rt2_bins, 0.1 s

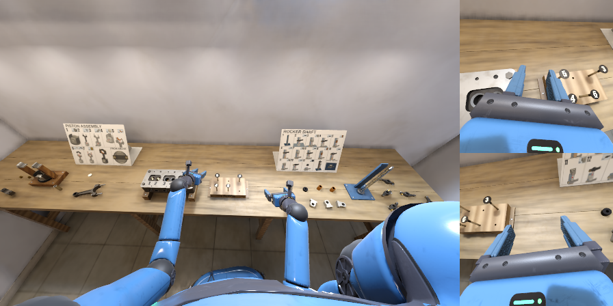R 461 -308 168, 76 -4 -65, -5 -100 0, 94. L 649 84 159, 72 -36 -59, -45 -89 -1, 43. Base. Camera 108 -12 906, 66 -10 -74, -15 -99 0

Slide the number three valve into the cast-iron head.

0 128 128 128 128 128 128 0 125 109 128 129 128 119 129 128 128 128
